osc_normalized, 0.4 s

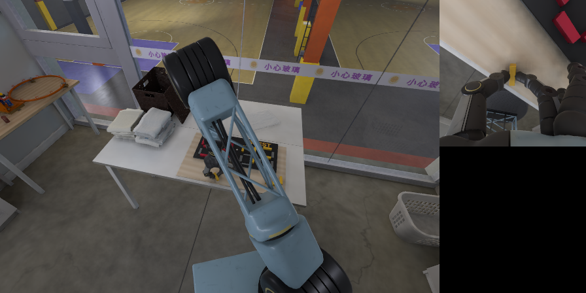R 644 84 35, 0 0 -100, 24 -97 0, 9, tips 0 -18 176, 30 112 167, 0 15 178, -30 112 167. Camera 19 188 928, 67 -13 -73, -19 -98 0

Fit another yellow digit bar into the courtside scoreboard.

[0.058, -0.110, 0.225, 0.000, -0.002, 0.121, 1.00, 0.000, 0.000, 0.000, 0.000, 0.000, 0.000, 0.000, 0.000, 0.000, 0.000, 0.000, 0.000]
